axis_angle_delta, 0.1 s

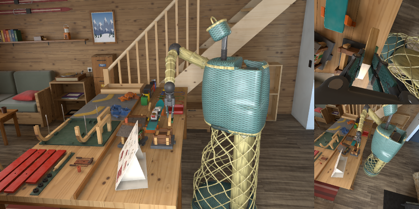R 430 127 204, 1 -1 -100, -94 -35 -1, 21. Base. Camera -395 1870 951, 45 -83 -32, -89 -46 -4

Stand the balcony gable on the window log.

position: -1.3 5.1 -0.1; rotation: 0.82 0.14 -0.56 0.6; gripper: 1.3
base: 0.0 0.0 0.0
